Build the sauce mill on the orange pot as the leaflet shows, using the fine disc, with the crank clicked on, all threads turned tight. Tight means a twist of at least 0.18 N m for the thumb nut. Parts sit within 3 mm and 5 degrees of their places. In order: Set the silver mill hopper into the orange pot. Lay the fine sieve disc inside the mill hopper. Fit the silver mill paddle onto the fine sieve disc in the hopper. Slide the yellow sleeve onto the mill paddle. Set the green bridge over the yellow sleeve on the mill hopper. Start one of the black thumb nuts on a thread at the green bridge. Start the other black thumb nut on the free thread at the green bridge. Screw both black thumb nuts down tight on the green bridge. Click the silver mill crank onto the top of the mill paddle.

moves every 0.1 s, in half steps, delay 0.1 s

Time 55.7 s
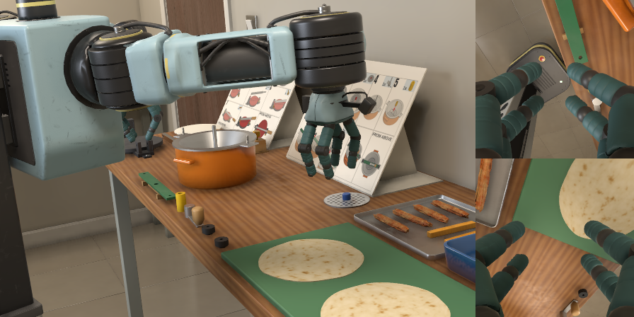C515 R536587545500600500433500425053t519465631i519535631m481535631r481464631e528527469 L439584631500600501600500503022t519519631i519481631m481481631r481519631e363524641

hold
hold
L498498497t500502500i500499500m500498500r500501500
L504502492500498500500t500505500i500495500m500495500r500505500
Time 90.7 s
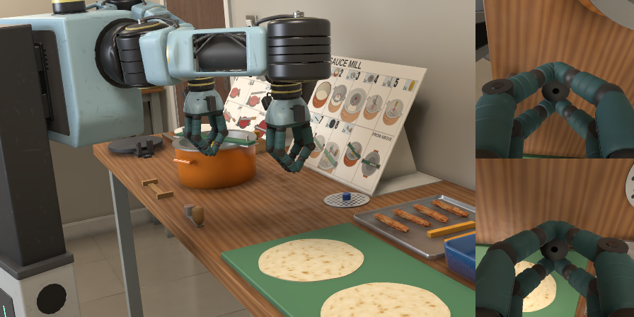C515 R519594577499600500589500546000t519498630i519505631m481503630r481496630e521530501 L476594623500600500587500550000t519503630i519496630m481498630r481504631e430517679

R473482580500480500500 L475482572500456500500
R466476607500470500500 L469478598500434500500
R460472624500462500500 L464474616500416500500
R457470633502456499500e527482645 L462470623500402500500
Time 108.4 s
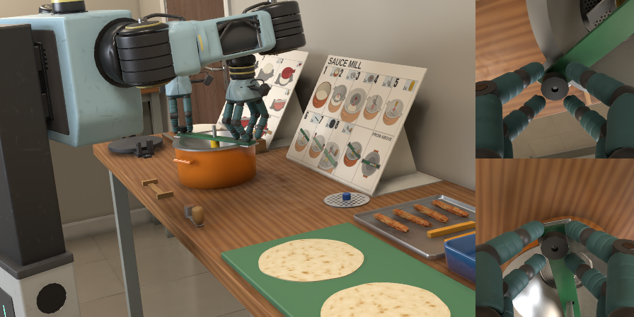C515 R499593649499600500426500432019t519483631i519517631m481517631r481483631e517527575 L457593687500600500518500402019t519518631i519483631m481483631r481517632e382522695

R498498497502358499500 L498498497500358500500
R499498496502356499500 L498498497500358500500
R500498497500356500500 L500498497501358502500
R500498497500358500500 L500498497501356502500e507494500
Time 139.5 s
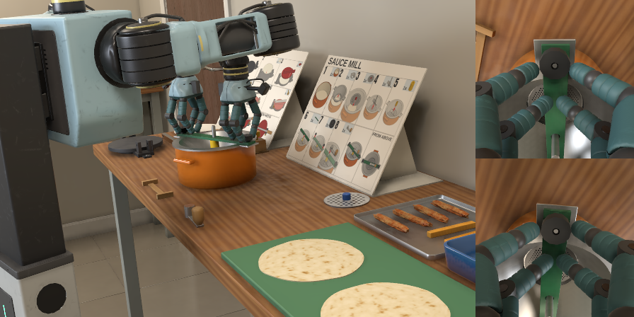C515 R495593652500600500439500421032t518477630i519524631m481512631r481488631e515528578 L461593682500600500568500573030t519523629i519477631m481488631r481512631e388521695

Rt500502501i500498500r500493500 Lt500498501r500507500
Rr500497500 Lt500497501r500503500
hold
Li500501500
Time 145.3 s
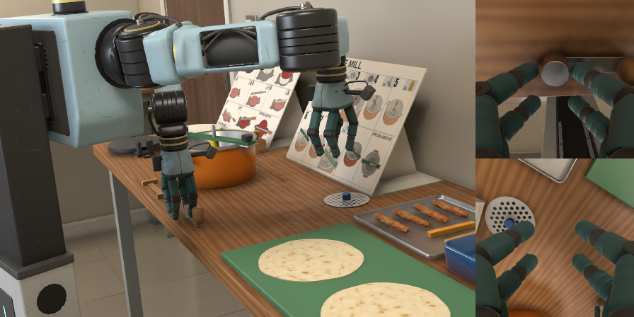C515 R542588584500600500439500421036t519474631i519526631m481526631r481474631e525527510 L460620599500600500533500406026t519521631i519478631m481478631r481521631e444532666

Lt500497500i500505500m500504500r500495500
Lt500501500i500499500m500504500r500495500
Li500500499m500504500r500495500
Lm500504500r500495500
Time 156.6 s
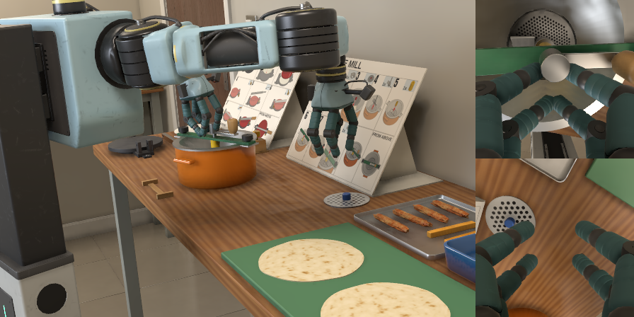C515 R542588584500600500439500421036t519474631i519526631m481526631r481474631e525527509 L474591663519598494571482432015t518514630i519483630m481494631r481504631e393523695

Lt500501500i500499500m500499500r500501500
Lt500503500i500497500m500497500r500503500
Lt500504500i500495500m500495500r500505500
Lt500511501i500489501m500485500r500518500
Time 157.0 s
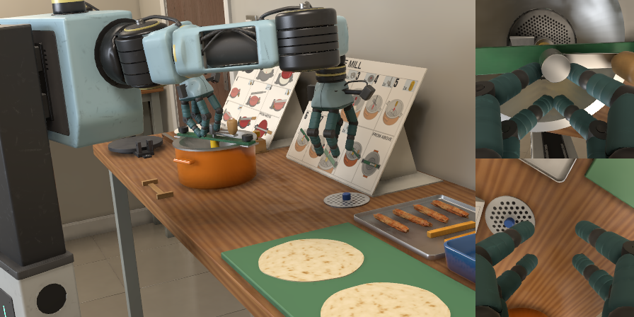C515 R542588584500600500439500421036t519474631i519526631m481526631r481474631e525527509 L474591663520598494571482432019t518517630i519481630m481492631r481506632e393522695

Lt500509501i500492501
Lt500503501i500498501m500489500
Li500502500r500505499
hold
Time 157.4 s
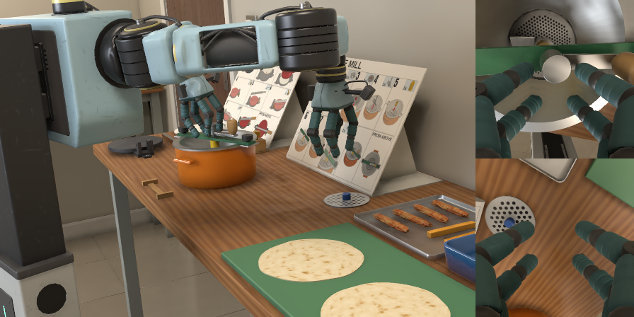C515 R542588584500600500439500421036t519474631i519526631m481526631r481474631e525527510 L474591663520598494571482432036t518526631i519473631m481478631r481522632e393522695

hold
hold
L503494505508506521500
L507488507513512540500t500495500i500505500m500506500r500495500
L510488503513512540500
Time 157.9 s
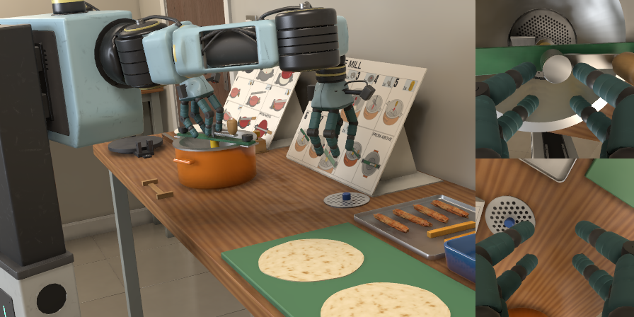C515 R542588584500600500439500421036t519474631i519526631m481526631r481474631e525527510 L474591664518598495571484432032t518524631i519475631m481476631r481524631e394522695

Lt500495500m500506500r500495500
Lt500495500i500505500m500506500r500495500
Lt500495500i500500501m500506500r500495500
L494498502500500500500t500499500m500506500r500495500
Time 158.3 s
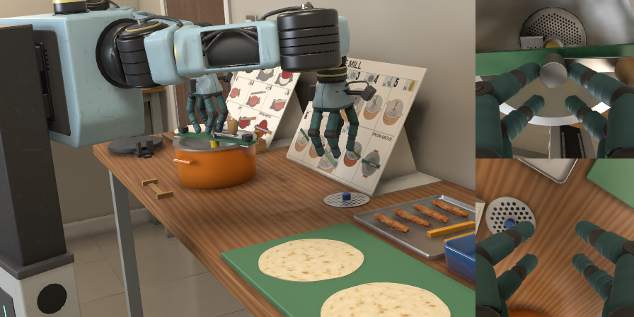C515 R543589584500600500439500421036t519474631i519526631m481526631r481474631e525527510 L475590664500600500569500428022t518518631i519480631m481483631r481518631e405520693

Li500500499m500506499r500495500
Lm500506499r500495500
Lm500505500r500495500
Lm500505500r500495500
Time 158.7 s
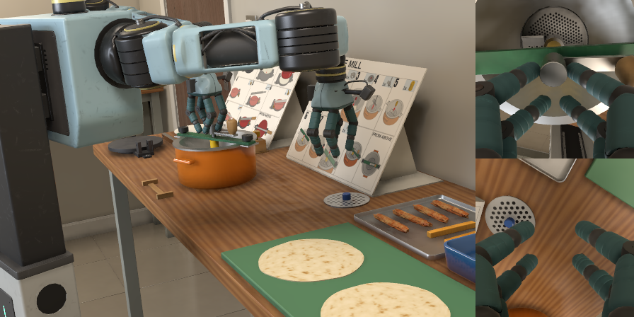C515 R542588584500600500439500421036t519474631i519526631m481526631r481474631e525527509 L475590664500600500569500428023t518518632i519479631m481490631r481512631e405519693

Lm500504500r500495500
Lm500504500r500495500
Lt500495498i500505499m500504498r500496498
Lt500490496i500513496m500512493r500488493
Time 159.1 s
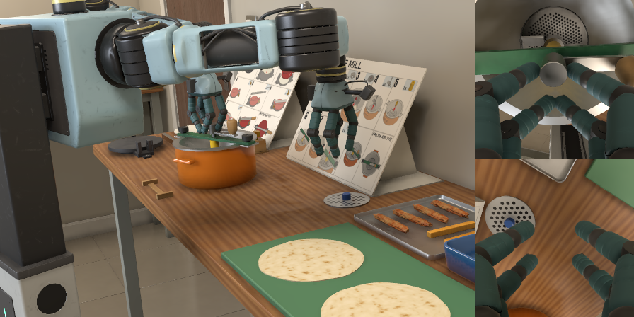C515 R542588584500600500439500421036t519474631i519526631m481526631r481474631e525527509 L475590664500600500569500428022t518518632i519479631m481494631r481507632e405519693

Lt500485494i500521492m500520488r500481489
Lt500485494i500522491m500520488r500480488
hold
hold
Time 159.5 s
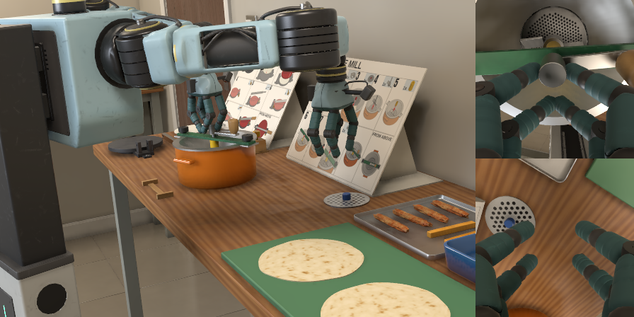C515 R542588584500600500439500421036t519474631i519526631m481526631r481474631e525527509 L475590664500600500569500428018t518515630i519481630m481495630r481506630e405520693

hold
Lr500481489
L498496497
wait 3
L499498498500490500500
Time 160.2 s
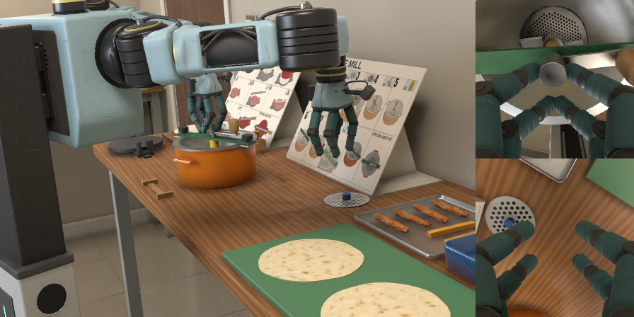C515 R542588584500600500439500421036t519474631i519526631m481526631r481474631e525527509 L475590664500600500569500428018t518515630i519481630m481495630r481506630e405519693

L500498497500480500500
hold
Lt500490496i500516494m500515492r500485492
Lt500497499i500506499m500505498r500495498
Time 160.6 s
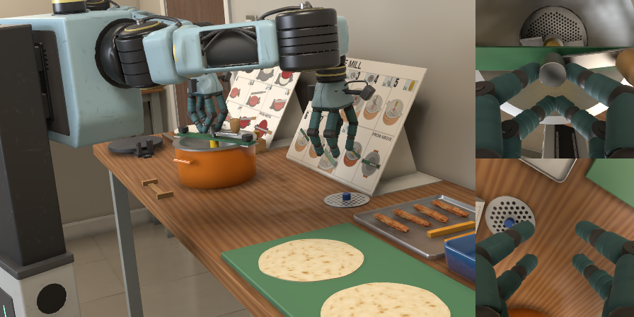C515 R542588584500600500439500421036t519474631i519526631m481526631r481474631e525527509 L475590664500600500574500433018t518515630i519481630m481495630r481506630e405519692

Lt500501500i500499500m500499500r500501500
Lt500503500i500497500m500497500r500503500
Lt500505500i500495500m500495500r500505500
Lt500510500i500490500m500484500r500515500
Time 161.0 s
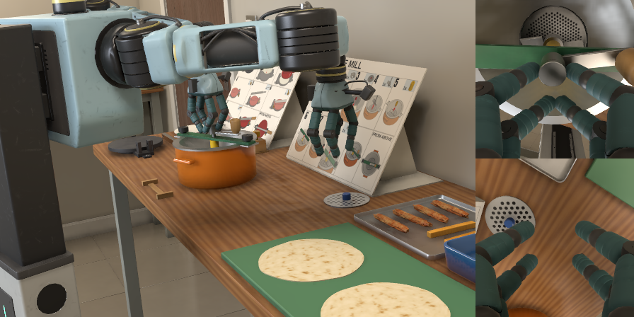C515 R542588584500600500439500421036t519474631i519526631m481526631r481474631e525527509 L475590664500600500575500434022t518517631i519479631m481493631r481508631e405519692

L497500500500498500500t500506500i500493500
Lt500502500i500499500m500488500r500511500
Li500504500
hold
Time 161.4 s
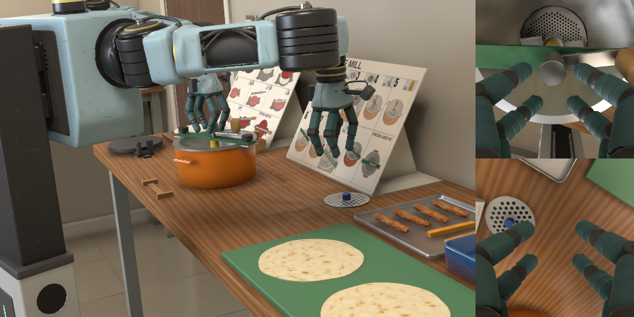C515 R542588584500600500439500421036t519474631i519526631m481526631r481474631e525527510 L475590664500600500576500435037t518525631i519472631m481479631r481521631e405519692

hold
L497498500499492498500
L497500500499486498500t500496500i500505500m500504500r500496500
L496500501500486497500
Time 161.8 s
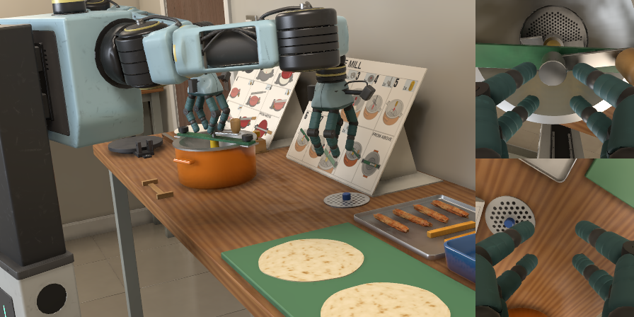C515 R542588584500600500439500421036t519474631i519526631m481526631r481474631e525527510 L475590664500600500576500435032t518524631i519476631m481476631r481524631e405519692

Lt500496500i500505500m500504500
Lt500496500i500505500m500504500r500496500
L498498501t500496500i500505500m500504500r500496500
Lt500501500i500501500m500504500
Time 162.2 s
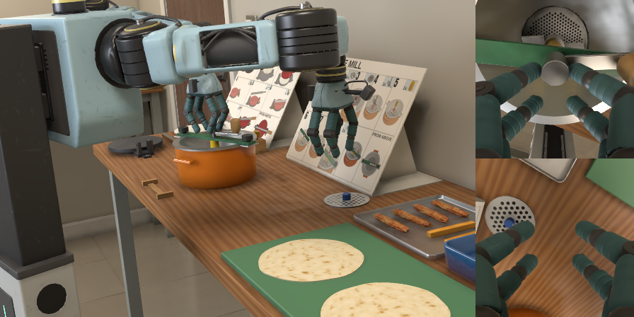C515 R542588584500600500439500421036t519474631i519526631m481526631r481474631e525527509 L475590664501600500580499440022t518519631i519481631m481481631r481520631e405519693

Lm500504501r500496501
Lm500504501r500496501
Lm500504500r500496500
Lm500506500r500494500
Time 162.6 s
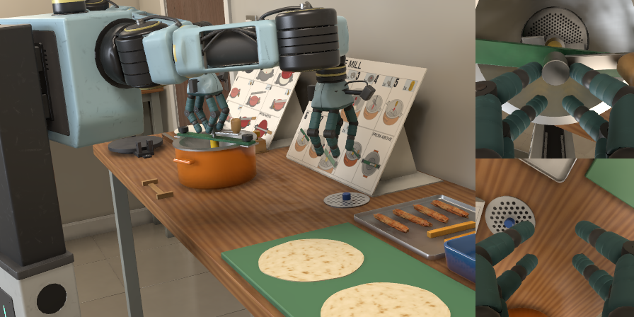C515 R542588584500600500439500421036t519474631i519526631m481526631r481474631e525527510 L475590664501600500580499440023t518520631i519481631m481485631r481515631e405519693

Lm500506500r500494500
Lm500505500r500495500
Lm500506500r500494500
Lt500498499i500505498m500504498r500496498
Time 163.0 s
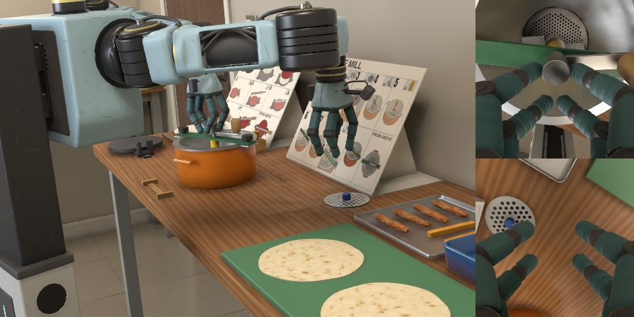C515 R542588584500600500439500421036t519474631i519526631m481526631r481474631e525527510 L475590664501600500580499440023t518520631i519481631m481492631r481509631e405519693

Lt500492497i500514495m500511494r500489494
Lt500487495i500521491m500518489r500482489
Lt500488496i500519492
hold
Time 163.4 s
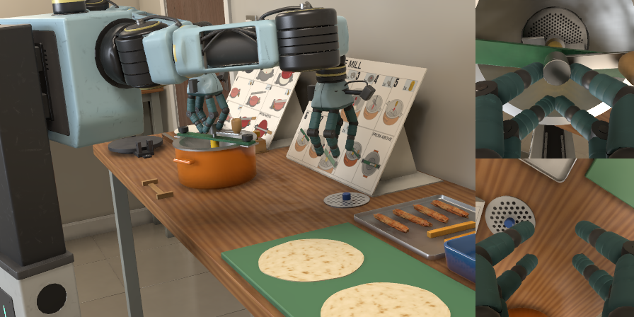C515 R542588584500600500439500421036t519474631i519526631m481526631r481474631e525527510 L475590664501600500580499440018t518519630i519484630m481495630r481506630e405519693

Lt500488496
L499498498500500500500i500519492m500517490r500483490
Lm500518490r500482490
Lt500488496
Lt500487495i500520491m500519489
L496498501500508500500i500521491r500481489
L494498502500520500500
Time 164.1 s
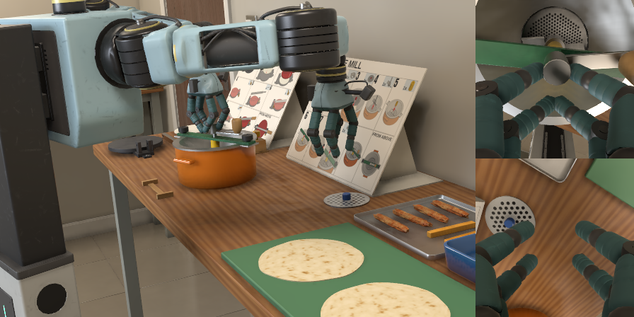C515 R542588584500600500439500421036t519474631i519526631m481526631r481474631e525527509 L475590664500600500580500440018t518518630i519484630m481495630r481505630e405519693

L494498502500526500500
hold
Lt500493498i500511496m500510495r500490495
Lt500499500i500500499m500501500r500501500
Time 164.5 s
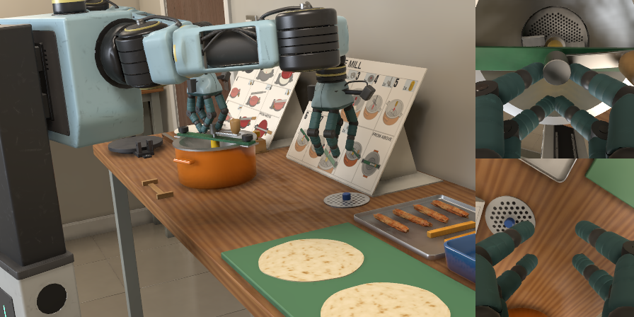C515 R542588584500600500439500421036t519474631i519526631m481526631r481474631e525527509 L474590664500600500573500431018t518518630i519484630m481495630r481505630e404520693

Lt500502500i500498500m500498500r500502500
Lt500504500i500496500m500496500r500504500
Lt500508500i500494500m500487500r500512500
Li500493500m500484500r500515500
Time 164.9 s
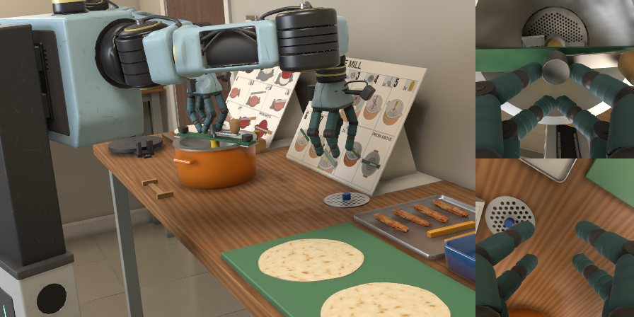C515 R542588584500600500439500421036t519474631i519526631m481526631r481474631e525527509 L474590664500600500572500431023t518520630i519481631m481493630r481508630e404520693

L497500500t500502501i500497501r500512501
Lt500498500i500499500m500492500
Lt500498500r500503500
Lt500499500r500502500
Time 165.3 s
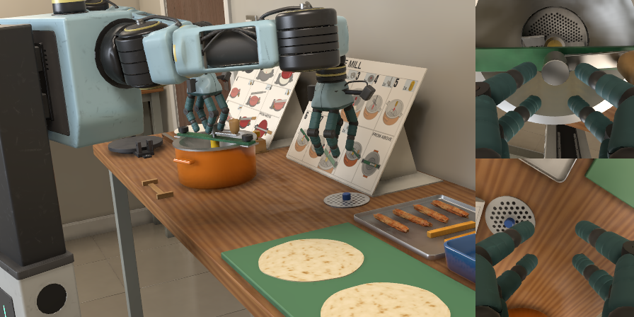C515 R542588584500600500439500421036t519474631i519526631m481526631r481474631e525527510 L474590664500600500572500431032t518525631i519476631m481477631r481522631e404520693

hold
hold
L499500498500492500500
L500500497500482500500t500496500i500504500m500504500r500495500
hold
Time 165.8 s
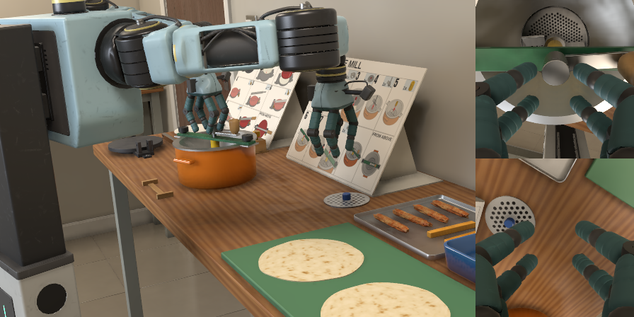C515 R542588584500600500439500421036t519474631i519526631m481526631r481474631e525527510 L475590664500600500574500432032t518524631i519476631m481476631r481524631e404520693

L499498498500488500500t500496500i500504500
Lt500496500i500504500m500504500r500495500e503492498
Lt500496500i500504500r500495500
Lt500498500i500504500m500504500
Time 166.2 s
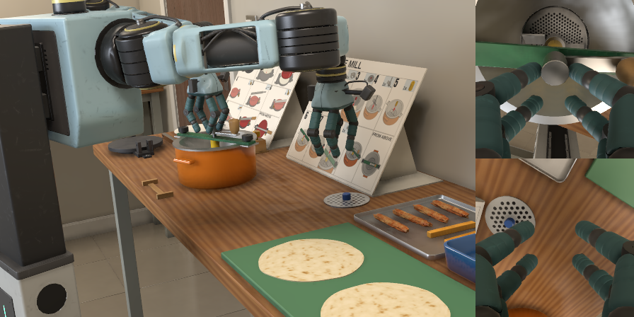C515 R542588584500600500439500421036t519474631i519526631m481526631r481474631e525527510 L475590664500600500578500438021t518519631i519481631m481481631r481517631e405519692

Lt500501500i500499500m500504500r500495500
Li500499500r500495500
Lm500504501
Lm500504501r500495500
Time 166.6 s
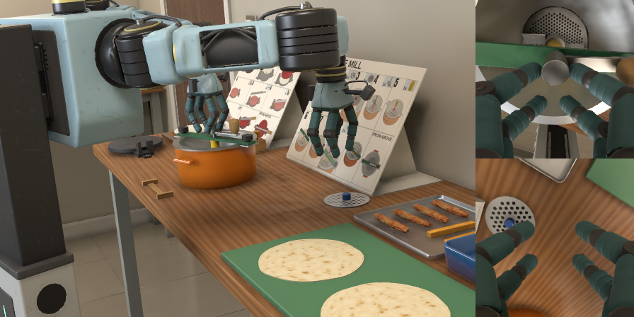C515 R542588584500600500439500421036t519474631i519526631m481526631r481474631e525527509 L475590664500600500578500438023t518520631i519481631m481485631r481512631e405519692

Lm500504500r500495500
Lm500505500r500495500
Lm500505500r500495500
Lm500505500
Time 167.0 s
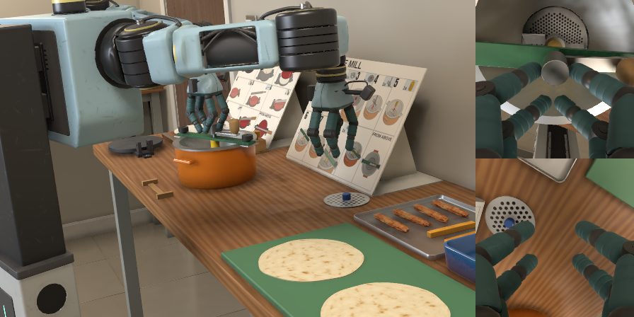C515 R542588584500600500439500421036t519474631i519526631m481526631r481474631e525527510 L475590664500600500578500438023t518520631i519481631m481490631r481507631e405519692

Lm500505500
Lt500494498i500509497m500508496r500492496
Lt500488496i500518493m500516491r500484491
Lt500487495i500520492m500519489r500481489
hold
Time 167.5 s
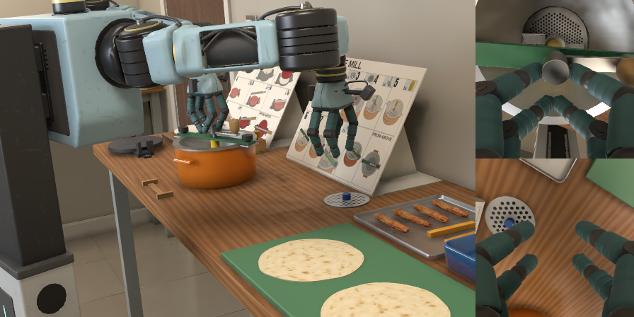C515 R542588584500600500439500421036t519474631i519526631m481526631r481474631e525527510 L475590664500600500578500438018t518518630i519483630m481494631r481505631e405519692

Lt500491497i500515494m500515492r500485492
Lt500495499i500509497m500509496r500491496
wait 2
L498500501500510500500
L497500502500516500500
L496500501500516500500
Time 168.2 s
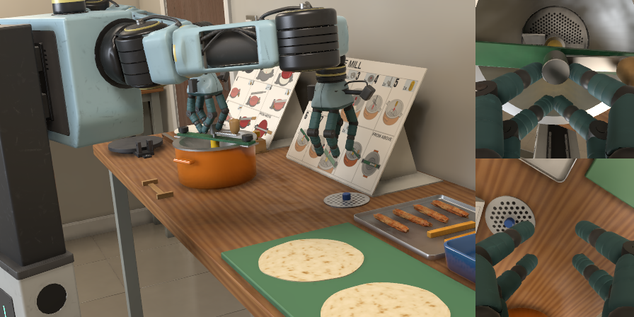C515 R542588584500600500439500421036t519474631i519526631m481526631r481474631e525527510 L475590664500600500577500437019t518518631i519483630m481493631r481505631e405519692

Lt500495499i500507498m500507497r500493497
Lt500498500i500502500m500502499r500497499
Lt500501500i500499500m500499500r500501500
Lt500503500i500497500m500497500r500503500
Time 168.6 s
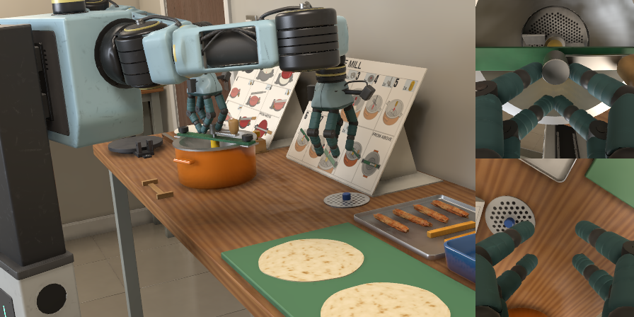C515 R542588584500600500439500421036t519474631i519526631m481526631r481474631e525527510 L475590664500600500573500432020t518518631i519482631m481492631r481505631e405519693

Lt500505500i500495500m500495500r500505500
Lt500509500i500491500m500485500r500517500
Lt500505500i500494500r500516500
Lt501500500i500499500
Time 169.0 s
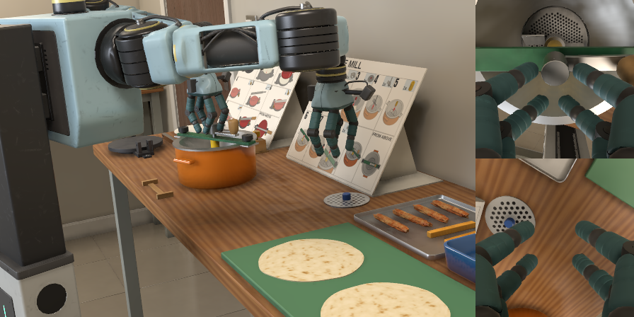C515 R542588584500600500439500421036t519474631i519526631m481526631r481474631e525527510 L475590664500600500573500432034t518526631i519476631m481483631r481515631e405519693

Li500501500
Lt500498500
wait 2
Rt500488500i500512500m500512500r500488500 L498488501
Rt500483500i500516500m500517500r500483500 L497474500t500506500i500494500m500494500r500506500
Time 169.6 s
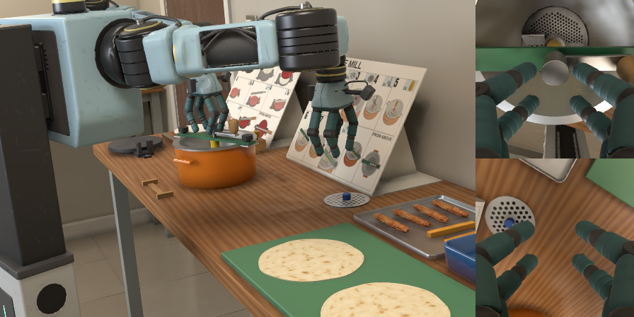C515 R542588584500600500439500421036t519474631i519526631m481526631r481474631e525527509 L475590664500600500573500432032t518524631i519476631m481476631r481524631e405519693

L497452500t500518500i500482500m500482500r500518500
L494434502t500517500m500482500r500518500
L478422518
L459418536
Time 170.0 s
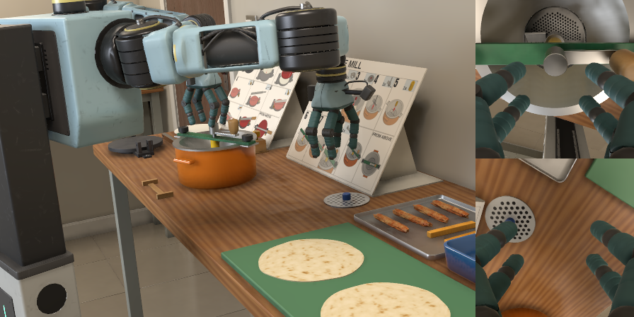C515 R542588584500600500439500421067t519458631i519541631m481541631r481459631e525527509 L474584665500600500573500432059t518538631i519463631m481463632r481537632e404517692

L435428561
L418440578
L406450586
L404452590e394506499
